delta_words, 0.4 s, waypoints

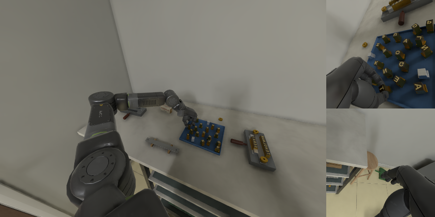R 456 259 -247, 0 100 0, 82 0 57, 96, tips 15 -12 123, 21 106 124, 4 106 125, -13 107 122, -28 104 102. L 125 465 479, 0 100 0, -98 0 -18, 2, tips 15 -35 124, 16 -59 125, 6 -45 63, -10 -43 56, -22 -42 51. Base. Head 56 32. Camera 501, -4 57 82, 100 7 0

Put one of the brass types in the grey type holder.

R right 0 L up 4 open 2t500502500i500498500m500500500r500500500l501501500 B500500500
